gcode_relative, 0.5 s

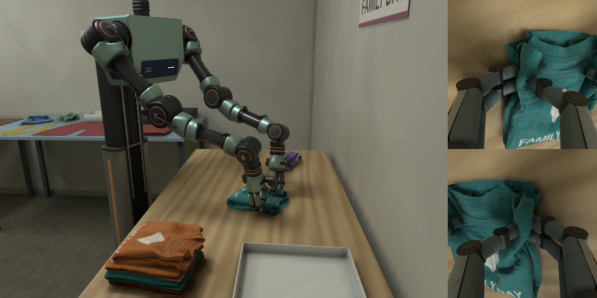R 587 -65 24, 7 30 -95, 3 -95 -30, 5, tips 0 -11 142, 12 11 143, -12 11 143. L 585 64 23, 7 -32 -95, -2 -95 31, 9, tips 0 13 143, 12 -13 145, -12 -13 144. Base. Camera 1032 -1108 565, -47 83 -28, 87 49 -3

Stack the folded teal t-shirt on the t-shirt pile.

T1 G91 G1 X-0.2 Y3.7 Z0.2 A2.7 B-0.2 C0.5 S18.7
T1 M100 (thumb) 0.0 -4.5 2.3
T1 M100 (index) 0.0 3.1 1.5
T1 M100 (middle) 0.0 3.1 1.6
T2 G91 G1 X-0.4 Y-3.3 Z-0.1 A-2.5 B0.0 C0.1 S18.6
T2 M100 (thumb) 0.0 1.1 0.6
T2 M100 (index) 0.0 0.6 0.7
T2 M100 (middle) 0.0 -1.1 0.3
